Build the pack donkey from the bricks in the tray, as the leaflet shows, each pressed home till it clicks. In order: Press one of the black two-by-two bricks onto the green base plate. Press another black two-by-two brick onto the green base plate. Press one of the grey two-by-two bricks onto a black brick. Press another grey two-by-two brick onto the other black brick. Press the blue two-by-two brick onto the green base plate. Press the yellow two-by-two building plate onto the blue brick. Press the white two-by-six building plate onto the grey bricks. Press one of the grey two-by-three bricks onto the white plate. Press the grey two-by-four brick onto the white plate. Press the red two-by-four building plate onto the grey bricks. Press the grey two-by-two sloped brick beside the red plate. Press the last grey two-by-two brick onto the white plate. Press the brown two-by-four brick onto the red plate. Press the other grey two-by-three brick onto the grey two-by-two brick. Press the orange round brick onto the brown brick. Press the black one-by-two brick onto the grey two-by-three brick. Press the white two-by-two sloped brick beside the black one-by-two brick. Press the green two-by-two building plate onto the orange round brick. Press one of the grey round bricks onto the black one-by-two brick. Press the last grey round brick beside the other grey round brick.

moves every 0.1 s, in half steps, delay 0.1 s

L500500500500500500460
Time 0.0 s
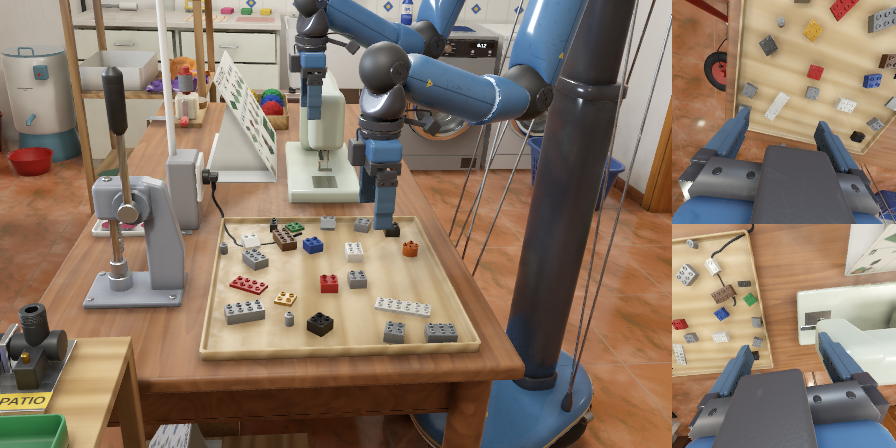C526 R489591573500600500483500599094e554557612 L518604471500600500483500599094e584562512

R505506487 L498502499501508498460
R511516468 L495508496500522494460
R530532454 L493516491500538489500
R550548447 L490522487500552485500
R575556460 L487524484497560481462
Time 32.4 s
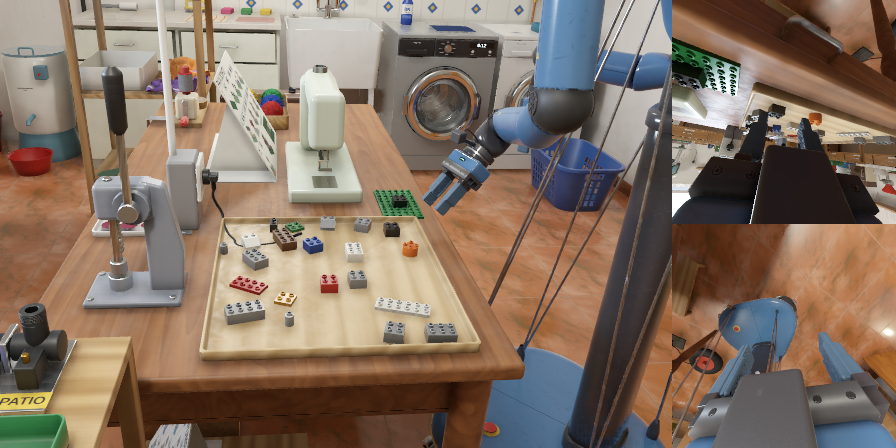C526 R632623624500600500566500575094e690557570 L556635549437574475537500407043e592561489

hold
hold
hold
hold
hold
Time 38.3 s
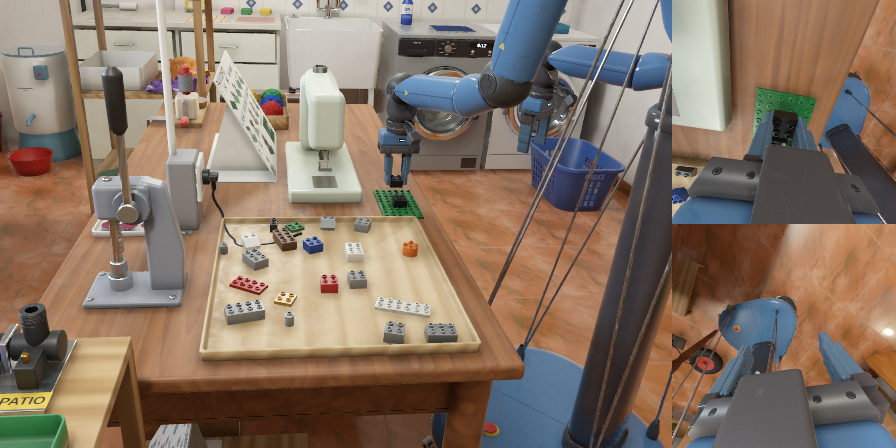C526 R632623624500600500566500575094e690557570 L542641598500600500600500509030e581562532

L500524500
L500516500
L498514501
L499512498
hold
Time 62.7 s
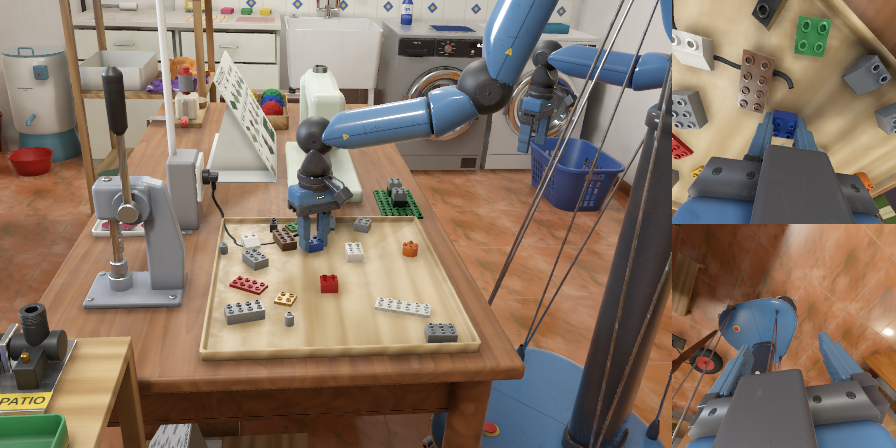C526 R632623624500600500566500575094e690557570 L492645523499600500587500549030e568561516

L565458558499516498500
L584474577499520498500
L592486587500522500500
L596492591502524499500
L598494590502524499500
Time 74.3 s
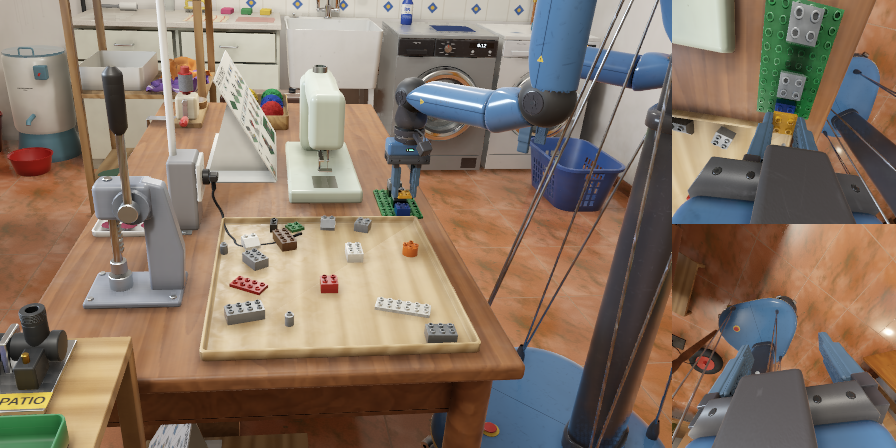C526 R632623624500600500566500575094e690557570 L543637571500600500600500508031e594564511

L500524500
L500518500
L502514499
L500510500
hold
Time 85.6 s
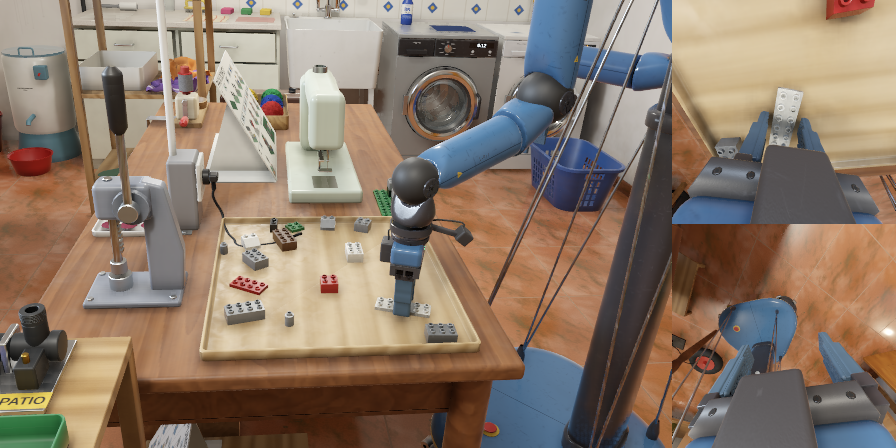C526 R632623624500600500566500575094e690557570 L533648470500600500523500597043e594564515

hold
L500498500500500500476
hold
L500500500
hold
hold
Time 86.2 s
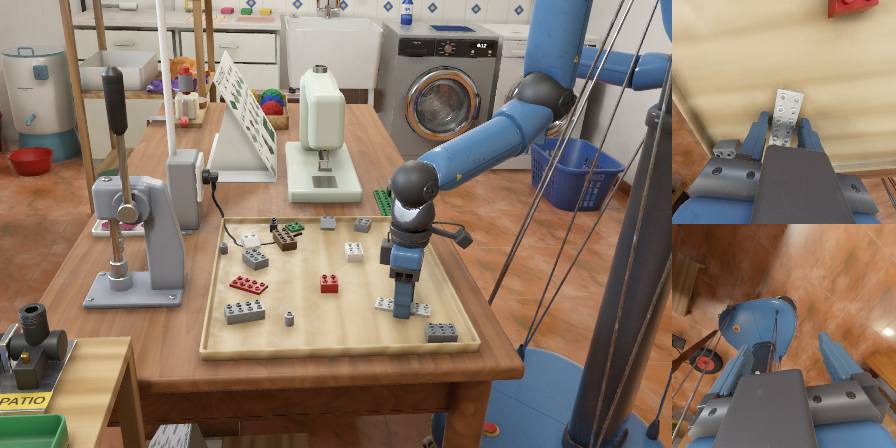C526 R632623624500600500566500575094e690557570 L533649470500600500523500597039e594564515

hold
hold
hold
L500474500
L496448505500502500500
L477440533500514500500
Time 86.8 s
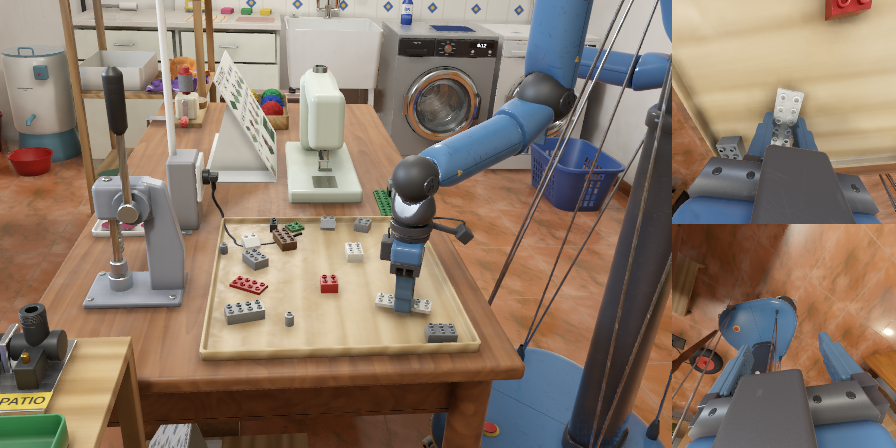C526 R632623624500600500566500575094e690557570 L533645470500600500523500597031e595564515

L459446567500526500500
L450466597500534500500
L451484617502538499500
L464492628503536501500
L479494631503534501500
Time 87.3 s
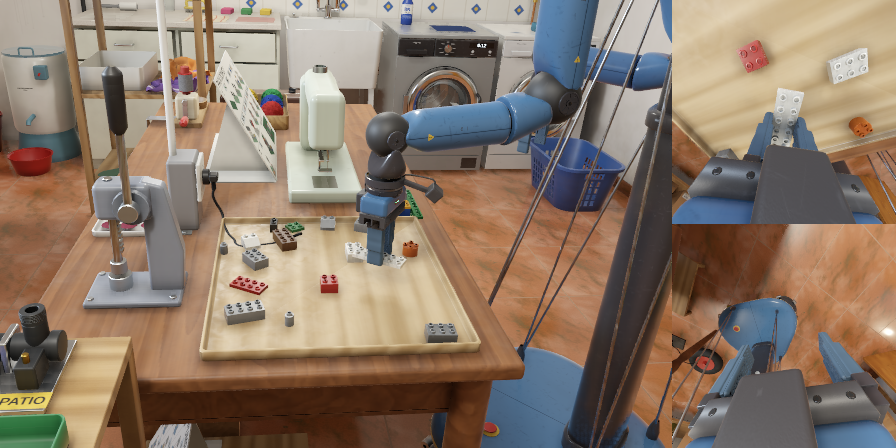C526 R632623624500600500566500575094e690557570 L522635493500600499549501587031e598564515

L498494632503534501500
L516494632503532501500
L538494627503532501500
L558494621502534499500
L572494613502536499500
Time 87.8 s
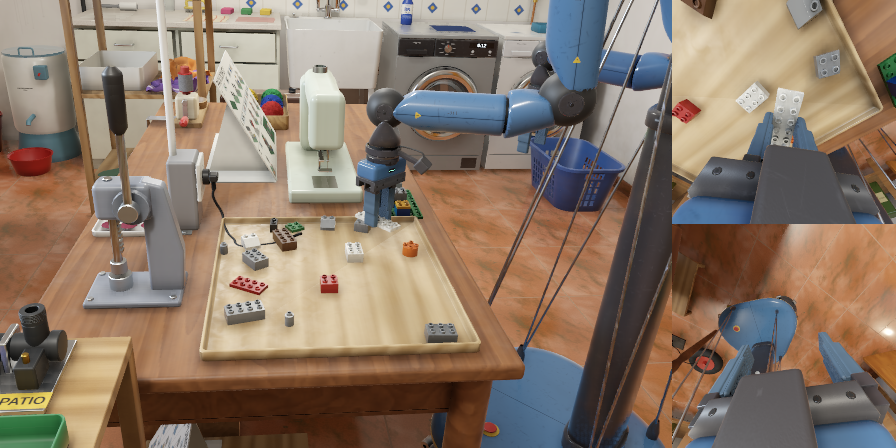C526 R632623624500600500566500575094e690557570 L527633528499600499573501568031e603564511

L572494609502536499500
L552494618504538498500
L526494629504540498500
L511494635502540499500
L507492637501540497500
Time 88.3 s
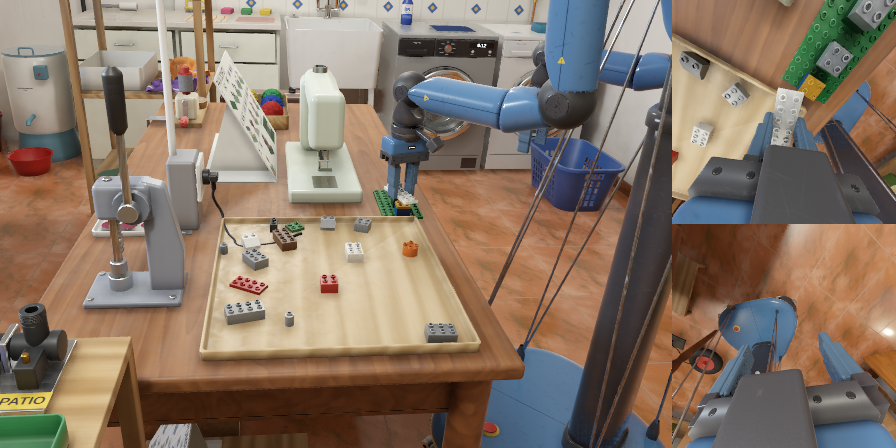C526 R632623624500600500566500575094e690557570 L540631561499600500592501538031e601564506

L508492630501538497500
L508494616502534499500
L508506582502524499500
L505516547502514499500
L501512520
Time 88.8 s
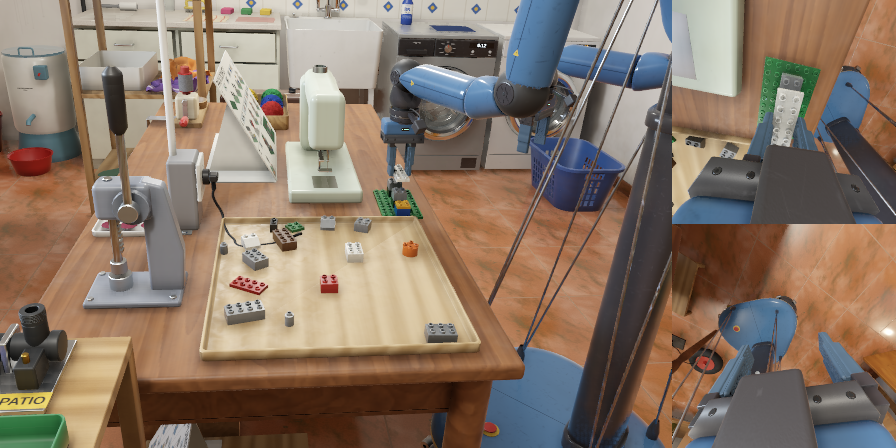C526 R632623624500600500566500575094e690557570 L542631588500600499599500511031e586564522

hold
L500500500
hold
L500502500
L500514500500502500500
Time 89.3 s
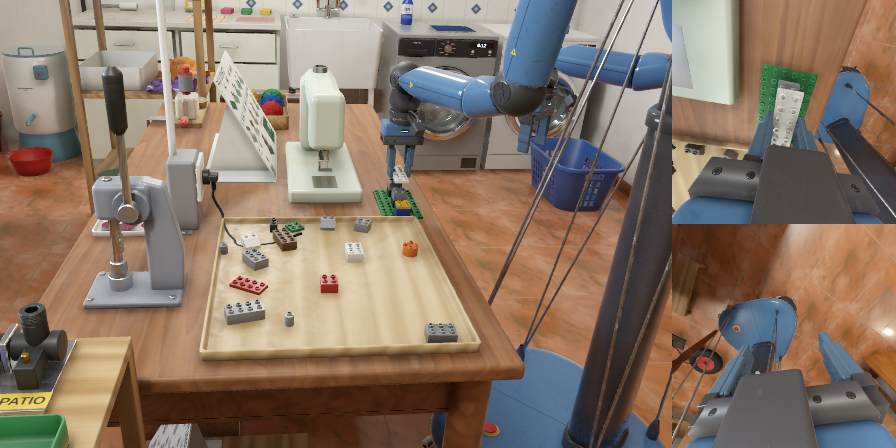C526 R632623624500600500566500575094e690557570 L542633591500600500600500509031e585563524

L498524501
L498522501
L500516500
L500514500
L500512500
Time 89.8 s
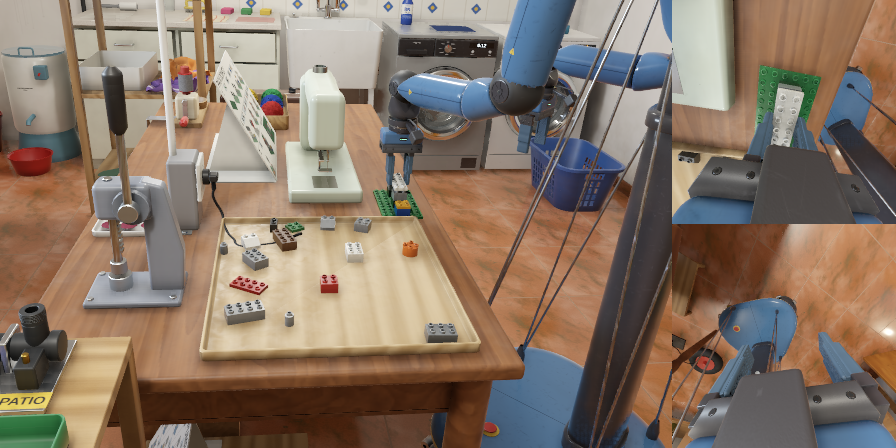C526 R632623624500600500566500575094e690557570 L542638591500600500600500508031e585563525

hold
hold
hold
L500512500
L500520500
L500526500
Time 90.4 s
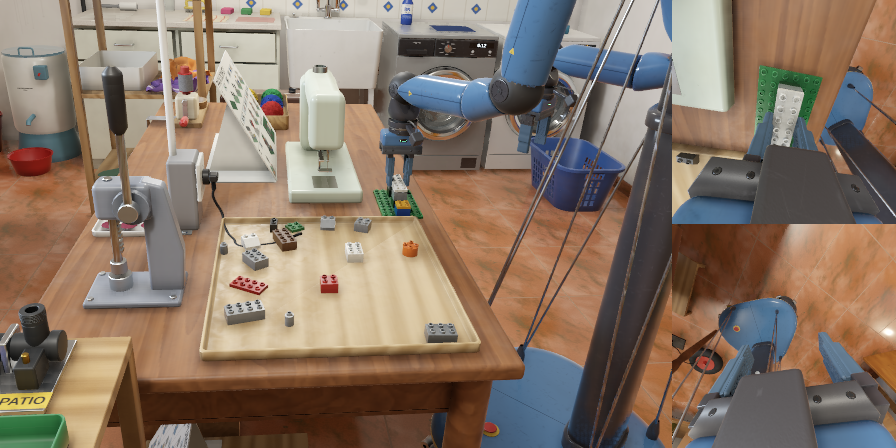C526 R632623624500600500566500575094e690557570 L542638591500600500600500508031e584563525

L500530500
L499526498
hold
L501520497
hold
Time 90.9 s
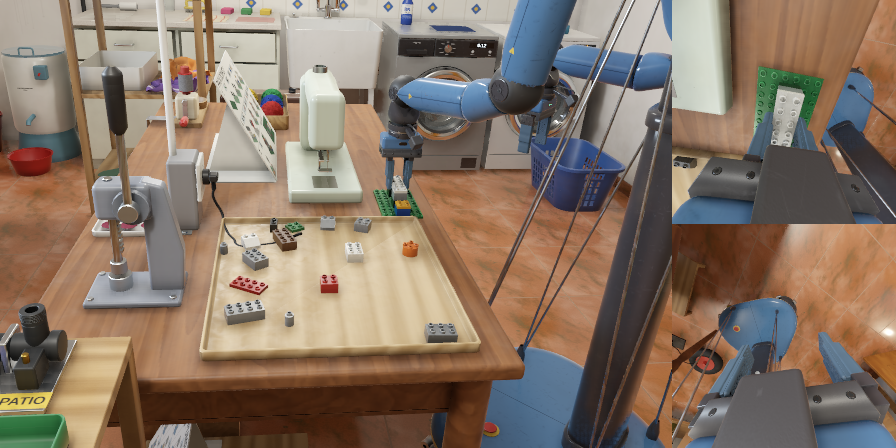C526 R632623624500600500566500575094e690557570 L542640591500600501600500508031e584563526

L501516497
L501510497
L501502497498500501510
L501500497
hold
hold
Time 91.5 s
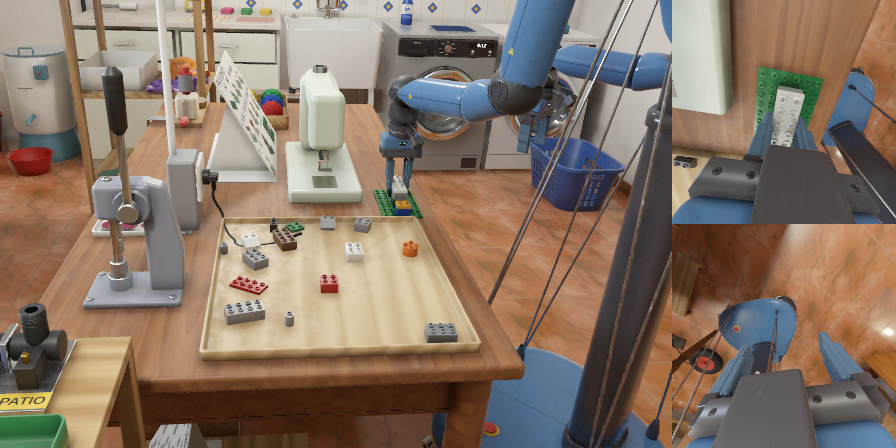C526 R632623624500600500566500575094e690557570 L542640591500600500600500508032e585563525

hold
hold
L498496501
L498474501
L500452491500500500518
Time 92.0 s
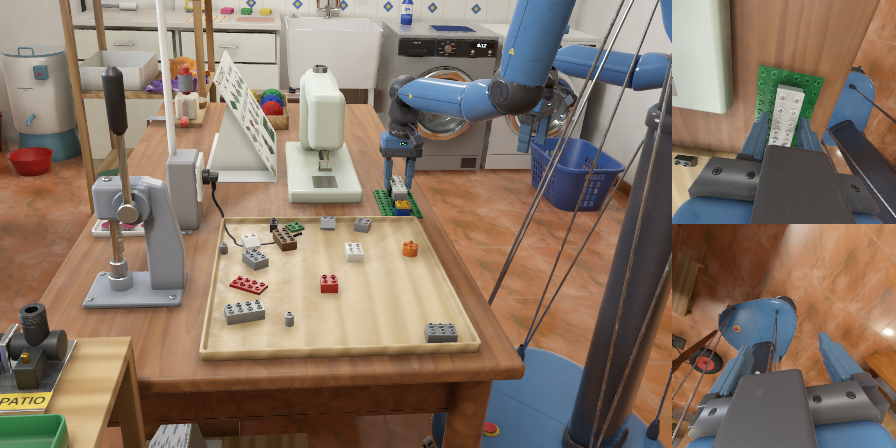C526 R632623624500600500566500575094e690557570 L542639591499600500600501508041e585563525

L502454453
L505468411499502498500
L505484382
L505498370
L506504367
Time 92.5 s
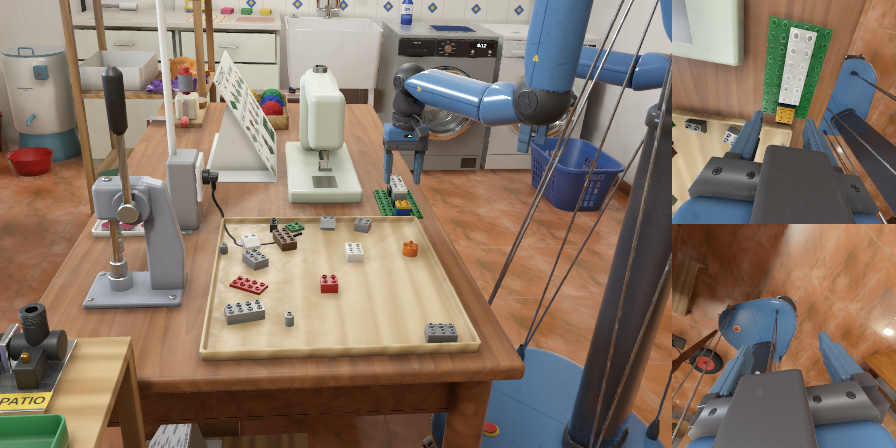C526 R632623624500600500566500575094e690557570 L542631571500600500600500507059e593564513

L500504368498502501500
L474504380
L447504392
L426504399
L417504399498502501500
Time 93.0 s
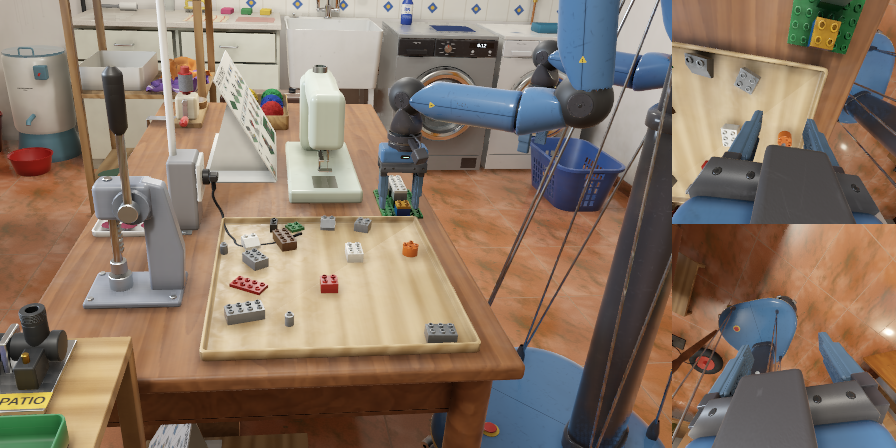C526 R632623624500600500566500575094e690557570 L535631539500600500600500506059e608563506

L430504390
L449504380
L472502372
L493502368
L511502367
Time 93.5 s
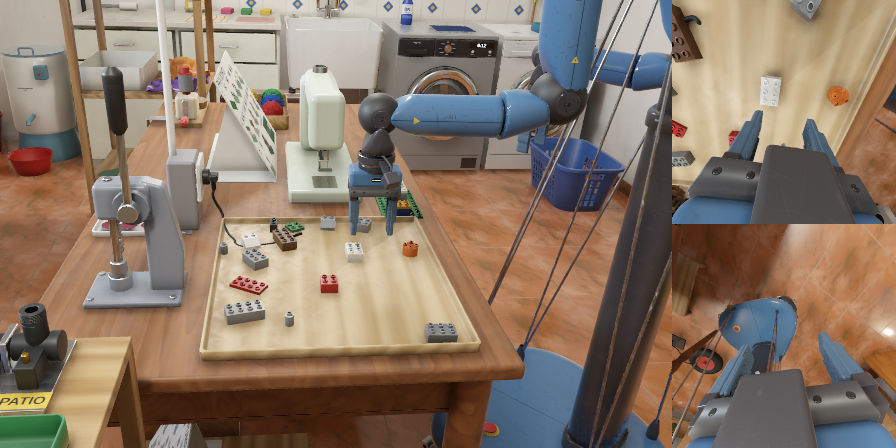C526 R632623624500600500566500575094e690557570 L520632507500600501600500505059e600564514

L526502370
L540502375497502499500
L550504378
L562504383
L569504388
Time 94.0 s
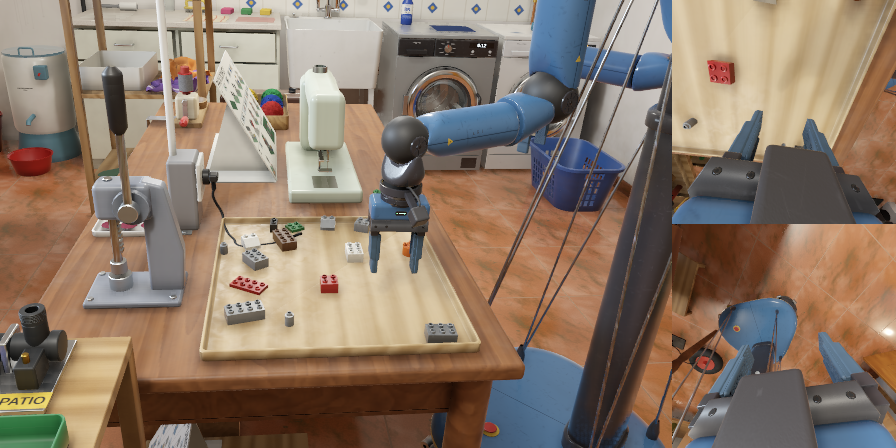C526 R632623624500600500566500575094e690557570 L530633473500600500600500504059e597564516

L571504396497502499500
L565504409
L547514434
L526522464
L512516484
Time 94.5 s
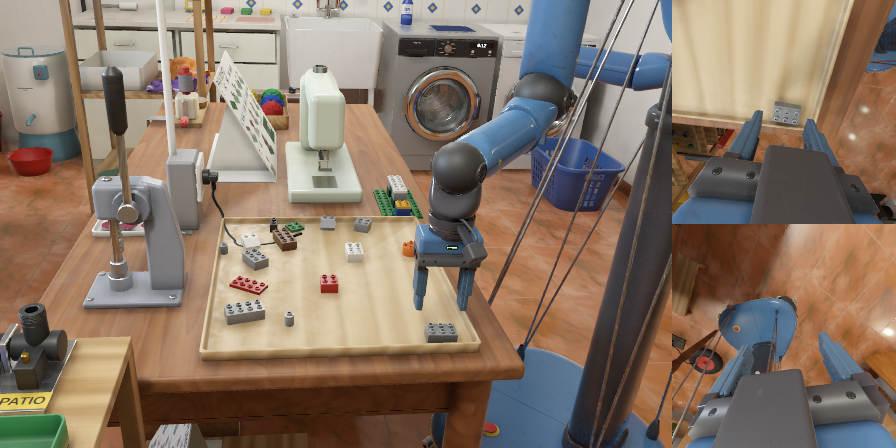C526 R632623624500600500566500575094e690557570 L544635451499600500600501503059e593564514

hold
L502500499500500500500
hold
hold
L500524500
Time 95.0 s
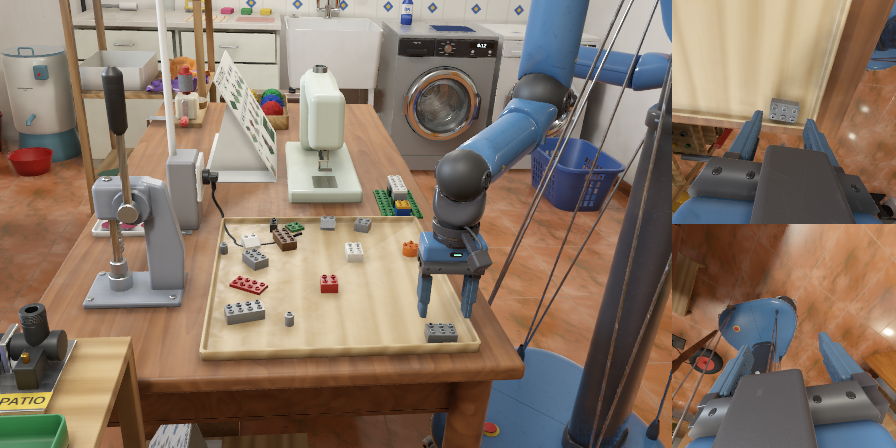C526 R632623624500600500566500575094e690557570 L546637449500600500600500503059e592564513

L500546500
L500550500
L500542500
L500524500
hold
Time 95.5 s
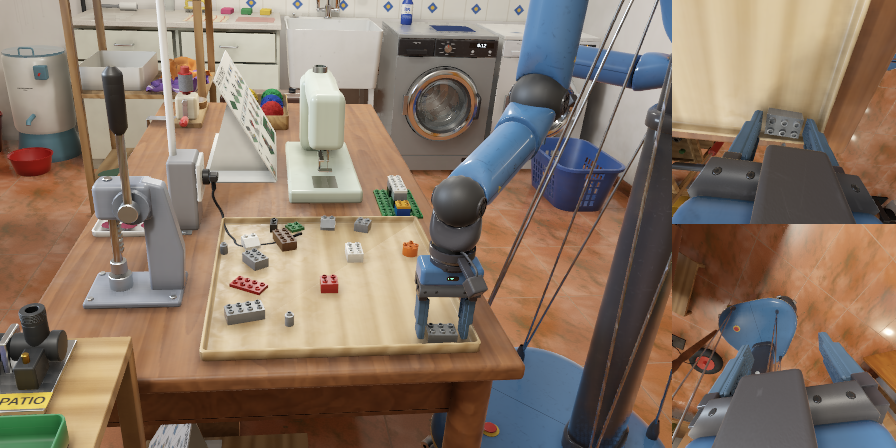C526 R632623624500600500566500575094e690557570 L546647449500600500600500503059e591564511

hold
L500498500500500500476
hold
hold
hold
hold
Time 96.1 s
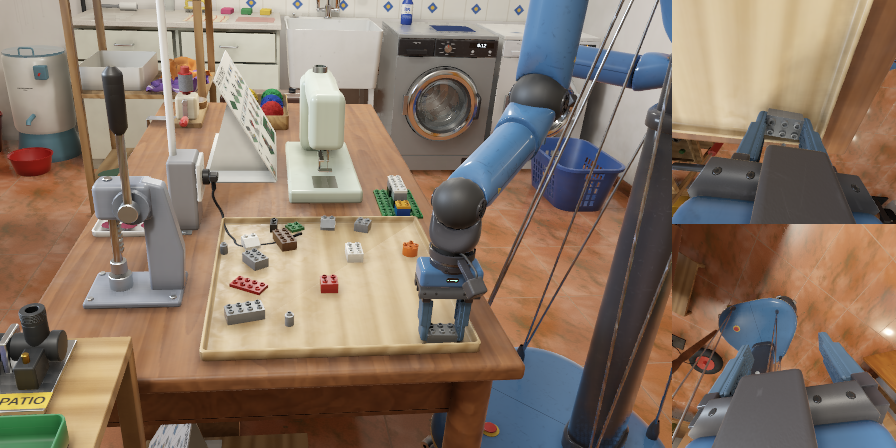C526 R632623624500600500566500575094e690557570 L546647449500600500600500503047e590564511

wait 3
L500476500
L497452506500496500500
L482446534500484500500
L464454565502470499500
L444470587502462499500
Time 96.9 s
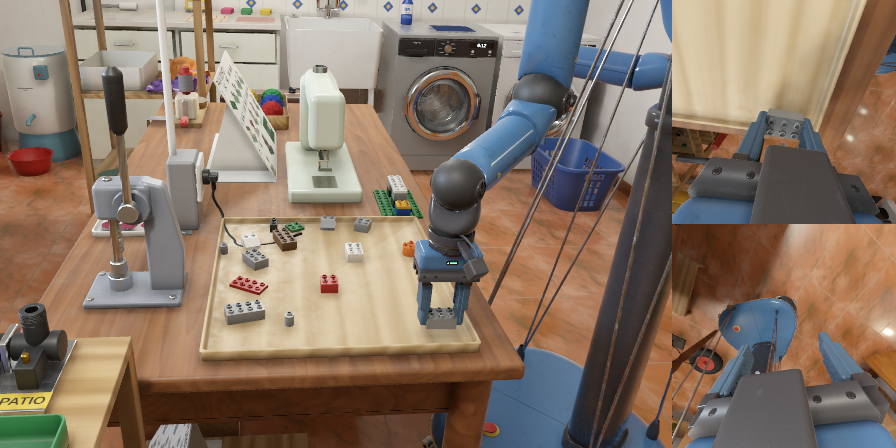C526 R632623624500600500566500575094e690557570 L544639452500600499600500508046e593564514

L430484599502458499500
L429490604500460500500
L435492607501464502500
L447494612503468501500
L457494618503468501500
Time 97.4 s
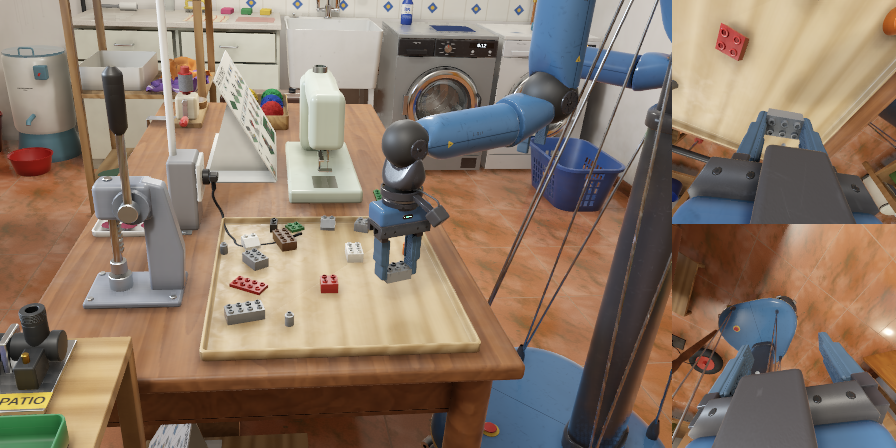C526 R632623624500600500566500575094e690557570 L527634478501600499590500543046e597564516

L470494622503470501500
L483494625503472501500
L497494626503474501500
L512496625503474501500
L534496618503472501500
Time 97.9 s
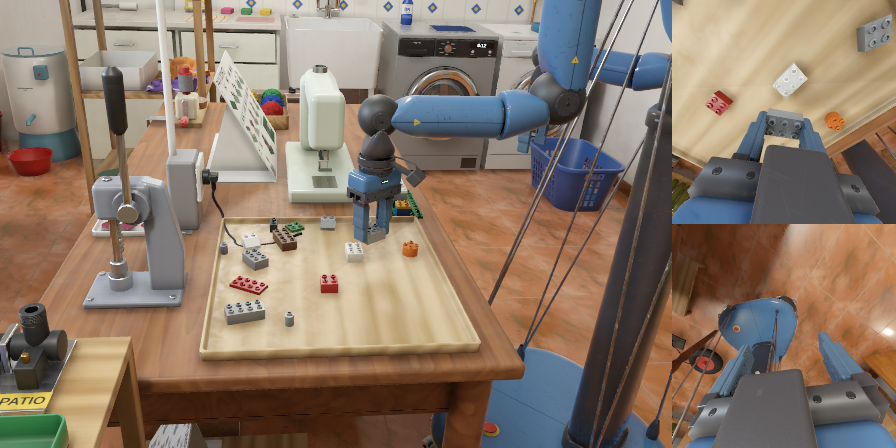C526 R632623624500600500566500575094e690557570 L521632511500600499575500566046e600564513

L551494613502470499500
L568494606502468499500
L576492600502466499500
L566492603502464499500
L549492612502460499500
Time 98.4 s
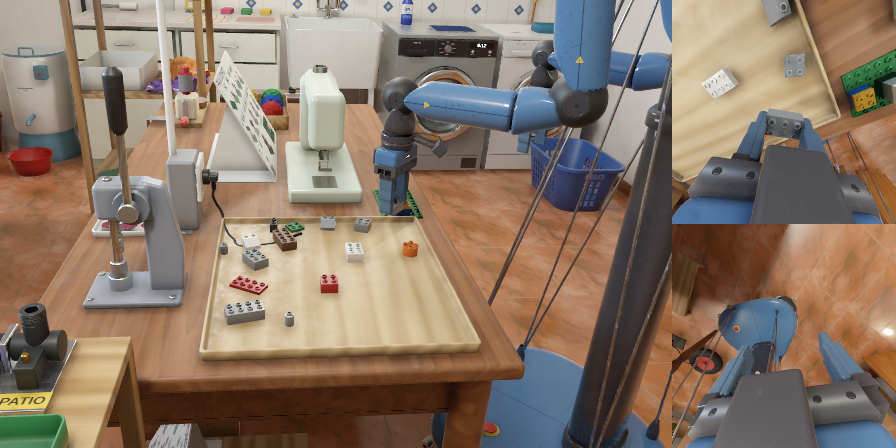C526 R632623624500600500566500575094e690557570 L535630541500600499553501585046e607563506

L526492620502458499500
L508492625502458499500
L498492628502460499500
L495492627502462499500
L496490620502464499500
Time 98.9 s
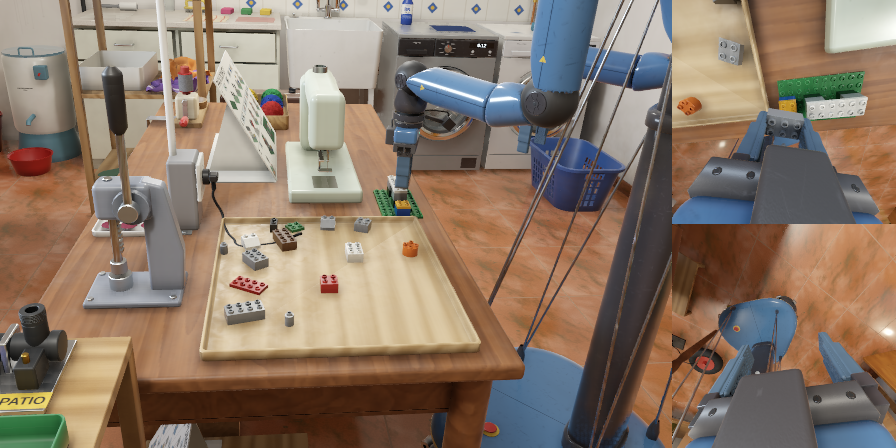C526 R632623624500600500566500575094e690557570 L542628573500600499518501598046e593564512

L497492606502466499500
L498506573502476499500
L498516539503488501500
L500514516503494501500
hold
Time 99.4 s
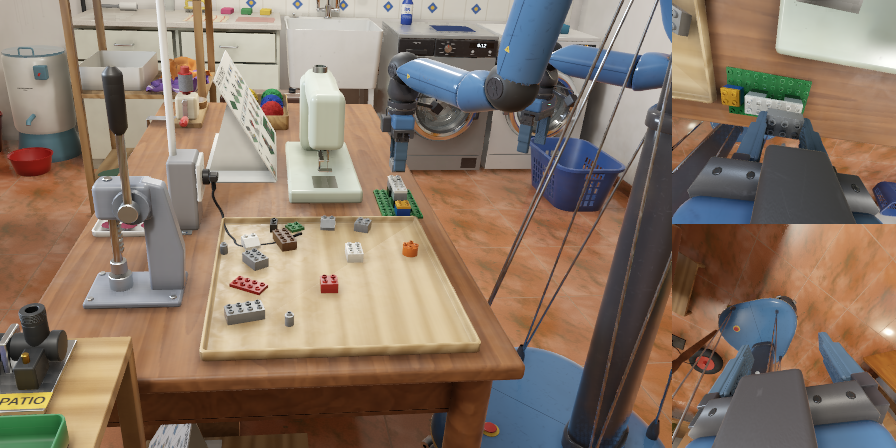C526 R632623624500600500566500575094e690557570 L541629596500600500493500600046e583563528

L500500500500500500500
hold
L500500500
L500512500
L502522499
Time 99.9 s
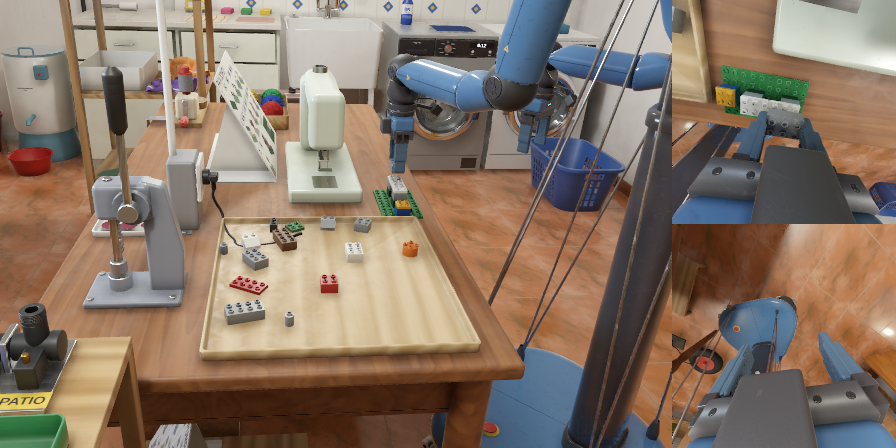C526 R632623624500600500566500575094e690557570 L541630597500600500492500600046e583562529

L501522502
L501516502
L500514500
L500510500
L500506500
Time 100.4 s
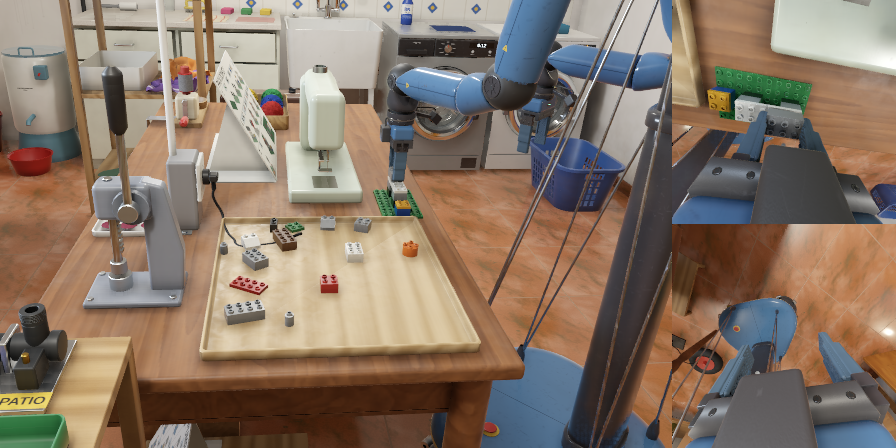C526 R632623624500600500566500575094e690557570 L542635597500600500492500600046e582562530

hold
hold
L500510500
L500516500
L500520500
L500522500
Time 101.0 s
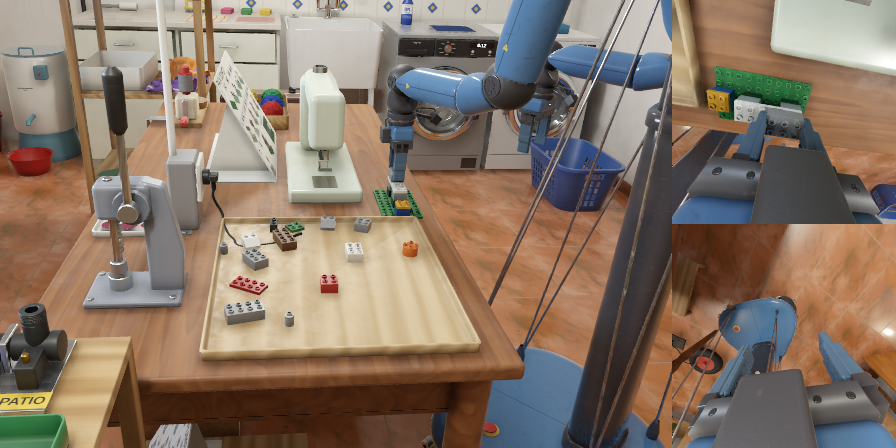C526 R632623624500600500566500575094e690557570 L542636597500600500492500600046e582562530

L500520500
hold
hold
L500510500
L500502500499500498510
L500500500
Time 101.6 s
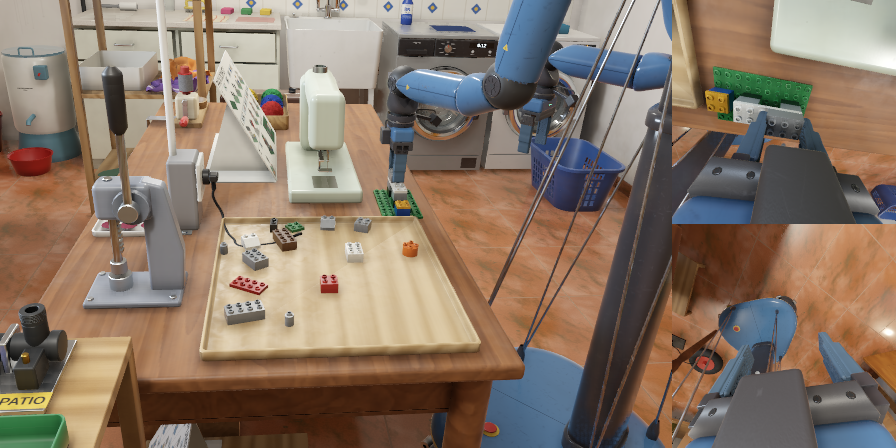C526 R632623624500600500566500575094e690557570 L542636597500600500492500600046e582562530

hold
hold
L502494499
L501472497
L498452492500500500487
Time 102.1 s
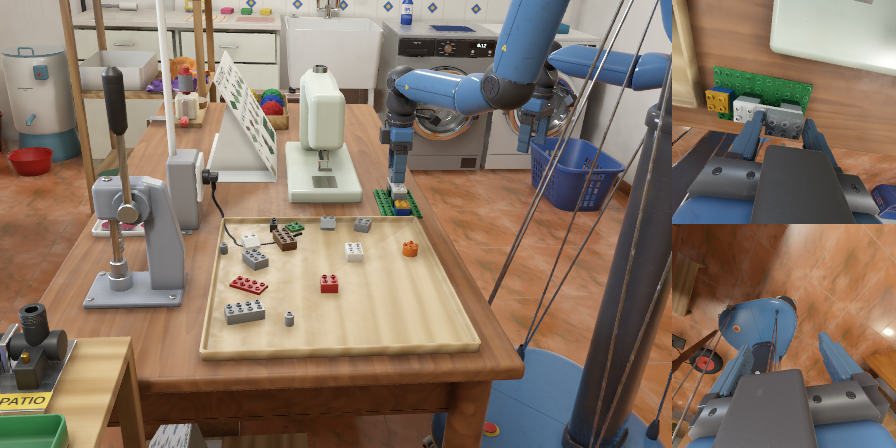C526 R632623624500600500566500575094e690557570 L542636597500600500492500600056e582562530

L483452459500498500500
L468466419500494500500
L459486393500492500500
L454502380498490501500
L453508373498490501500
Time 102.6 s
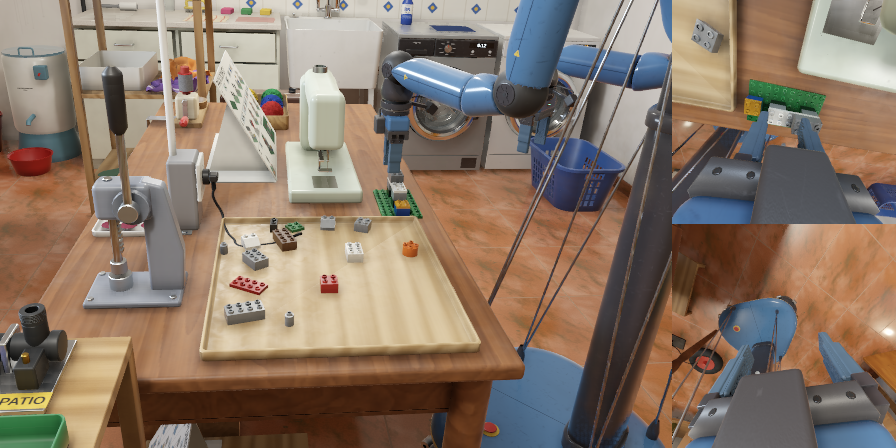C526 R632623624500600500566500575094e690557570 L536626582500600500489500599043e586564520

L453508373498490501500
L452508376498490501500
L452510376498490501500
L451510374498490501500
L451508374498490501500
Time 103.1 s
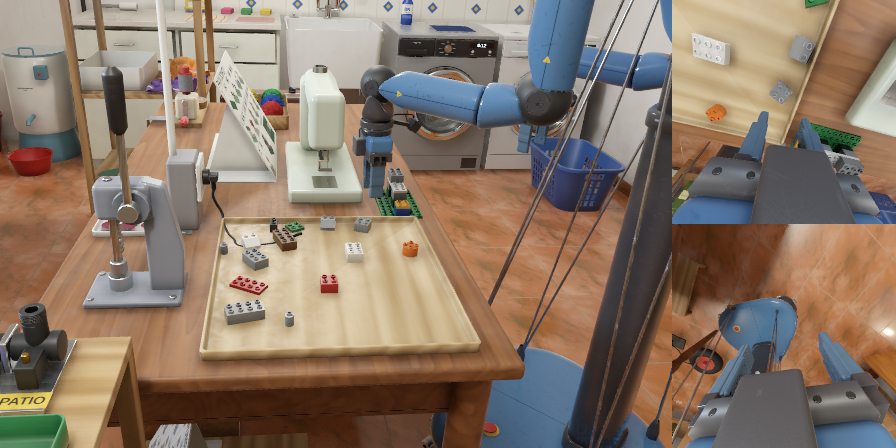C526 R632623624500600500566500575094e690557569 L522628549501600501480500598043e593564513

L451508374498490501500
L451508374498490501500
L451508374498490501500
L453508373497490499500
L453508373496490500500
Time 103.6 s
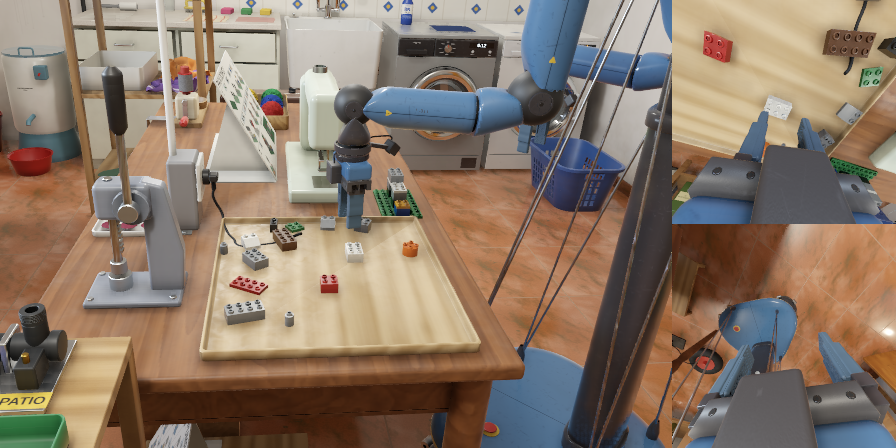C526 R632623624500600500566500575094e690557569 L509630515500600501471499596043e588564513

L451508374496490502500
L451508374498490501500
L452506376498492501500
L455506381498492501500
L460508392498492501500
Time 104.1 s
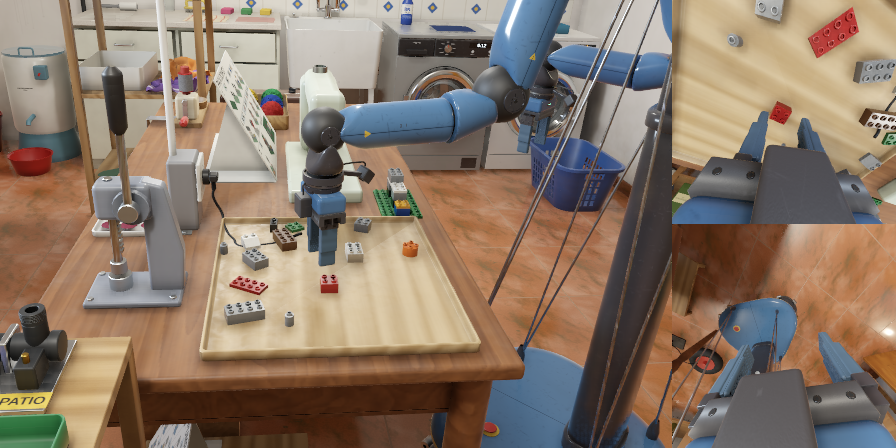C526 R632623624500600500566500575094e690557569 L495633481500600501462500593043e570561506

L473516424497494499500
L485520458
L493514483498498501500
hold
hold
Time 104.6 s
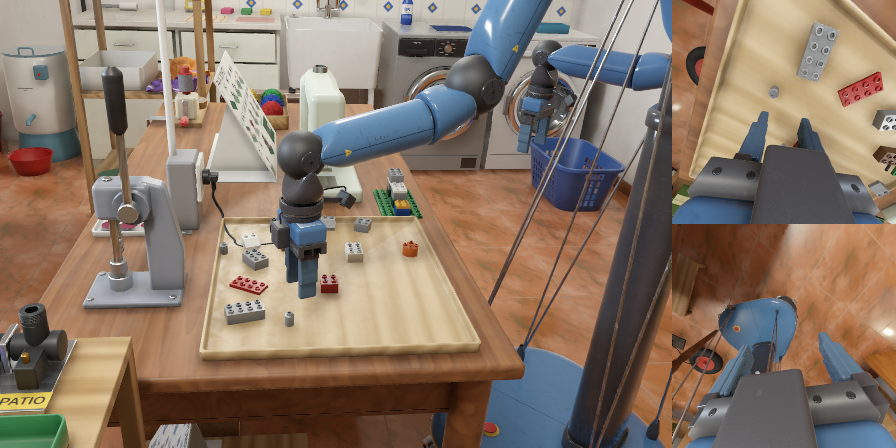C526 R632623624500600500566500575094e690557569 L489636464500600500458500591043e558556497

L500500500500500500500
hold
hold
hold
hold
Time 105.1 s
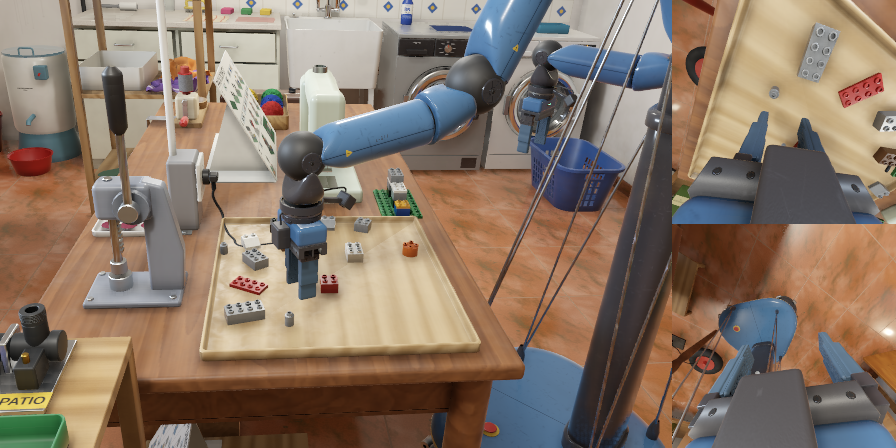C526 R632623624500600500566500575094e690557570 L489637464500600500458500591043e558556497

B500503498
B499511493
B499523487
L497504495 B499533482
B499539478
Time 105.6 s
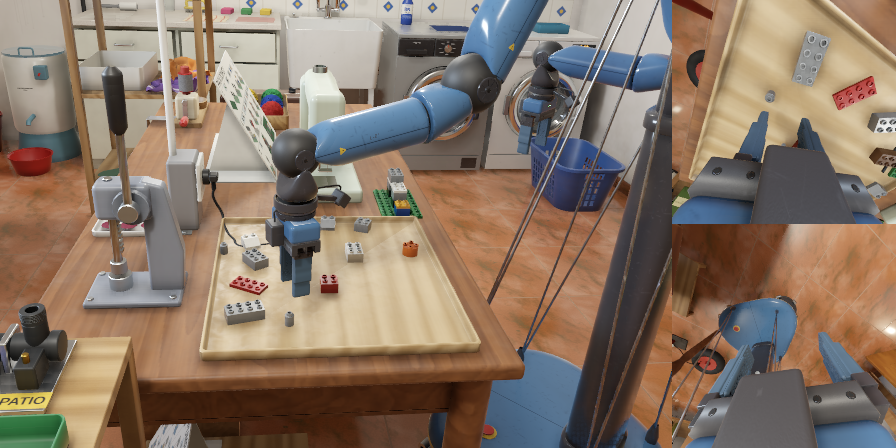C526 R631623621500600499567501574094e687557565 L485636464500600499460501592043e554556495

B499540476
B499538478
B499531482
B499521487
hold
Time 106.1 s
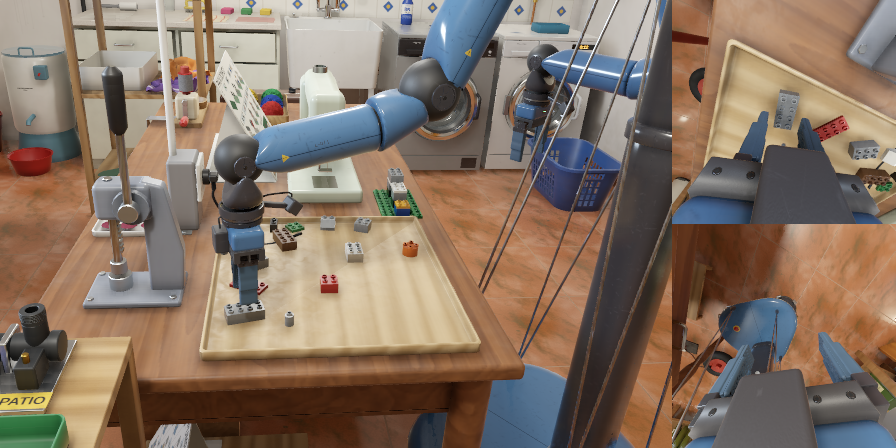C526 R623623605500600500573499568094e676557546 L464637460500600500467500594043e537556487

hold
hold
hold
hold
hold
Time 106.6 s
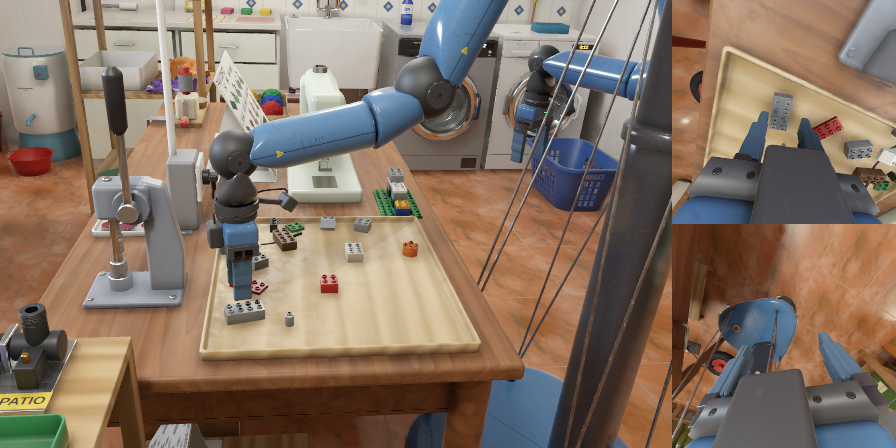C526 R624623605500600500574500568094e675557544 L464636462500600500468500595043e536556486

hold
hold
hold
L504520499
L505544497500498500500
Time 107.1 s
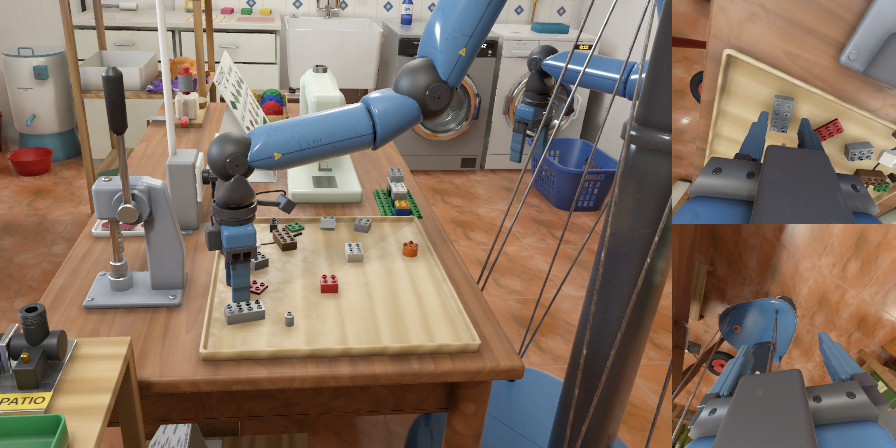C526 R623623604500600500574500568094e675557544 L463637461500600500468500595043e536556486

L502550496
L499540496
L499522498
L500506500
hold
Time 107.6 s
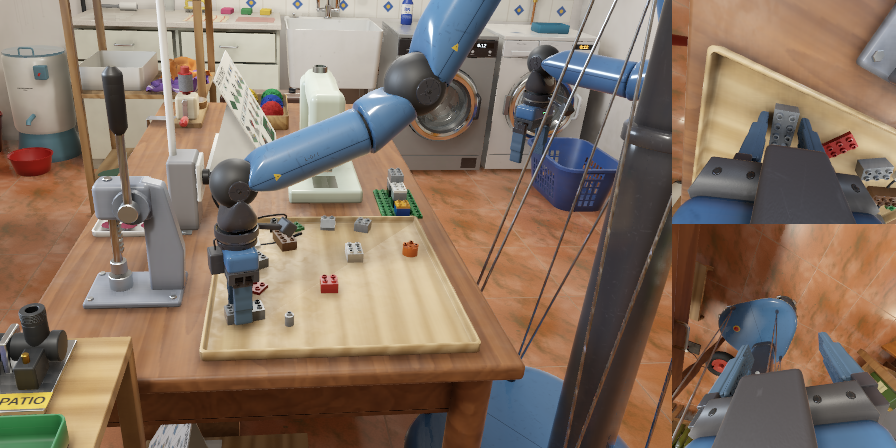C526 R623623604500600500574500568094e675557544 L463647460500600500467500595043e532554484

L503498501500500500476
hold
L500500500
hold
hold
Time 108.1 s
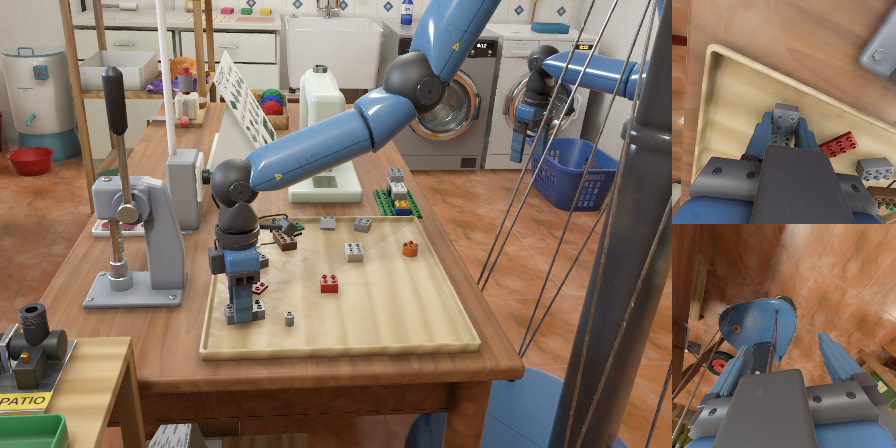C526 R623623604500600500574500568094e675557544 L464647460500600500467500595031e532554484

hold
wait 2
L500476500
L502454506500502500500
L520448532500514500500
L541454564500526500500
